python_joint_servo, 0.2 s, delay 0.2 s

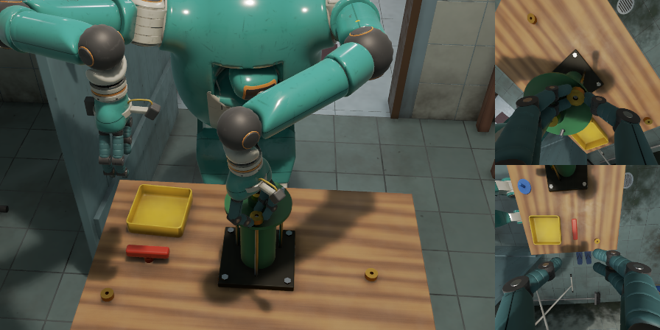R joints 131 78 -78 99 -69 101 -122, 503 -240 303, 0 0 -100, 99 -11 0, 46, tips 0 -32 146, 12 31 147, -12 31 147. L joints 134 31 -96 63 -64 93 7, 558 4 201, -10 12 -99, 64 -75 -16, 15, tips 0 16 145, 12 -16 146, -12 -16 146. Torso joints 372. Base. Camera 1347 -26 1049, -74 1 -67, 3 100 -1
right.servo_j([2.282, 1.354, -1.362, 1.721, -1.202, 1.762, -2.122])
right.gripper.move(0.046)
right.move_thumb(0.000, -0.032, 0.146)
right.move_index(0.012, 0.031, 0.147)
right.move_middle(-0.012, 0.031, 0.147)
left.servo_j([2.344, 0.535, -1.670, 1.092, -1.122, 1.618, 0.127])
left.gripper.move(0.015)
left.move_thumb(0.000, 0.016, 0.145)
left.move_index(0.012, -0.016, 0.146)
left.move_middle(-0.012, -0.016, 0.146)
torso.move(0.372)
base.move(0.000, 0.000, 0.000)

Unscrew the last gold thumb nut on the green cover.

right.servo_j([2.289, 1.355, -1.378, 1.722, -1.199, 1.753, -2.125])
right.move_index(0.012, 0.032, 0.146)
left.servo_j([2.348, 0.602, -1.725, 1.114, -0.980, 1.521, 1.024])
left.gripper.move(0.000)
left.move_thumb(0.000, -0.005, 0.135)
left.move_index(0.012, 0.002, 0.139)
left.move_middle(-0.012, -0.001, 0.140)
torso.move(0.373)
